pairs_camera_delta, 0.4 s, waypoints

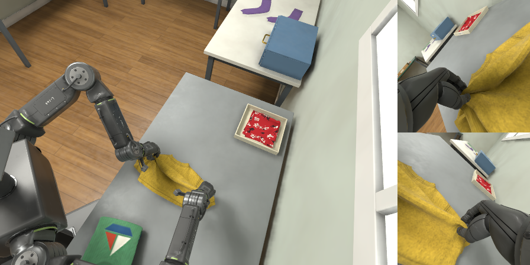R 12 257 949, -10 53 84, 55 -67 49, 0, tips 13 34 103, 17 47 105, 4 46 104, -11 42 103, -23 44 92. L -203 114 1015, -10 54 84, -66 59 -46, 1, tips 14 -36 102, 18 -51 105, 4 -50 105, -11 -46 103, -23 -47 91. Base. Camera 1797, 10 -53 -84

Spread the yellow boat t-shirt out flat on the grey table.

R: position x=-2 y=+11 z=+17 rotation rx=-0.2 ry=+0.3 rz=-0.1 grip=-1 thumb thumb_x=+0 thumb_y=-2 thumb_z=+1 index index_x=+0 index_y=+1 index_z=+0 middle middle_x=+0 middle_y=+3 middle_z=+1 ring ring_x=+0 ring_y=+7 ring_z=+0 little little_x=-1 little_y=+6 little_z=+0 | L: position x=-3 y=+11 z=+17 rotation rx=+0.6 ry=+0.0 rz=+0.0 grip=-1 thumb thumb_x=-1 thumb_y=+4 thumb_z=+1 index index_x=+0 index_y=+1 index_z=+0 middle middle_x=-1 middle_y=-1 middle_z=+0 ring ring_x=+0 ring_y=-5 ring_z=+0 little little_x=-1 little_y=-5 little_z=+0 | base forward=+0 left=+0 turn_left=+0.0
